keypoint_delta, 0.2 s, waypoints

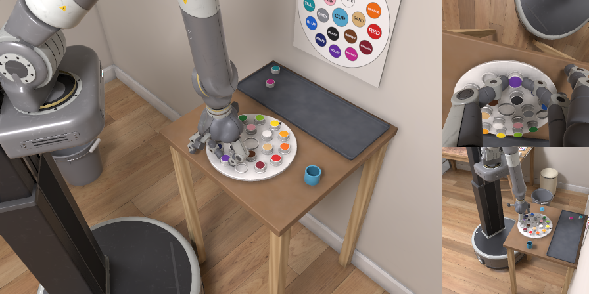R -43 852 781, 3 100 6, -78 -2 62, 21, tips 0 -23 175, 30 95 176, 0 21 177, -30 95 176. Base. Camera 1687, -5 72 69, 100 7 0

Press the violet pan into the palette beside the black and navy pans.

R501500500486500509510500491t500523491i500500499m500464482r500500500 B500500500
